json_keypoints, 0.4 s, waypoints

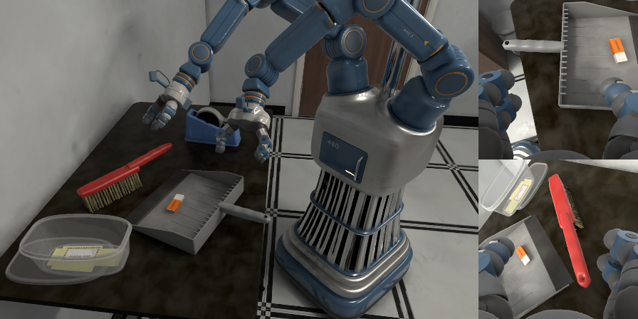R 719 -235 922, 79 19 -58, -11 -89 -44, 88, tips 0 -56 116, 16 54 118, -15 55 118. L 603 -14 899, 64 41 -65, 51 -86 -5, 84, tips 0 54 116, 15 -52 118, -15 -52 118. Camera 1044 544 1359, -50 -65 -57, -79 61 0
{"right": {"points": [623.9, -257.5, 991.7, 724.9, -186.7, 945.3, 712.5, -283.5, 897.8], "thumb": [0.0, -56.3, 116.2], "index": [15.5, 54.4, 117.8], "middle": [-15.0, 55.0, 117.6]}, "left": {"points": [527.0, -63.8, 977.6, 629.9, -59.1, 896.9, 577.1, 30.5, 901.9], "thumb": [0.0, 54.4, 116.3], "index": [15.4, -52.2, 117.9], "middle": [-15.1, -52.3, 118.0]}}

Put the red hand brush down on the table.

{"right": {"points": [607.5, -259.9, 1016.1, 708.1, -188.1, 969.7, 695.7, -286.1, 921.5], "thumb": [0.0, -57.1, 116.1], "index": [15.5, 55.3, 117.7], "middle": [-15.0, 56.0, 117.5]}, "left": {"points": [511.2, -74.2, 1001.5, 615.7, -72.2, 920.8, 559.7, 22.7, 926.0], "thumb": [0.0, 57.5, 116.0], "index": [15.4, -55.5, 117.6], "middle": [-15.1, -55.6, 117.6]}}
